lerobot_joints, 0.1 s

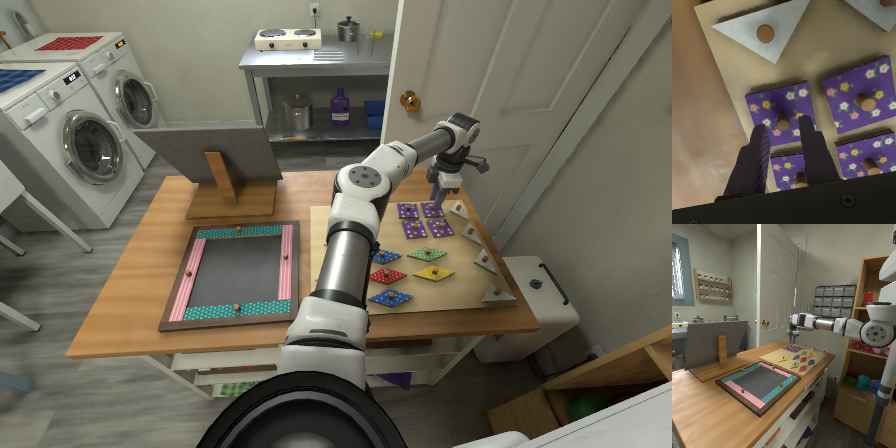R joints 20 90 96 46 86 86 38, 743 -472 871, 0 0 -100, -97 25 0, 26. Torso joints 639. Base. Camera 246 -22 1429, 65 -19 -74, -28 -96 0
{"j1.pos": 20.2, "j2.pos": 90.3, "j3.pos": 95.9, "j4.pos": 46.2, "j5.pos": 86.0, "j6.pos": 86.0, "j7.pos": 38.2, "grip.pos": 24, "t1.pos": 638.7, "forward.pos": 0.0, "left.pos": 0.0, "turn_left.pos": 0.0}

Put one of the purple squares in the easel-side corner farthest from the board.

{"j1.pos": 20.4, "j2.pos": 89.9, "j3.pos": 96.1, "j4.pos": 46.0, "j5.pos": 86.1, "j6.pos": 85.6, "j7.pos": 38.2, "grip.pos": 24, "t1.pos": 638.7, "forward.pos": 0.0, "left.pos": 0.0, "turn_left.pos": 0.0}
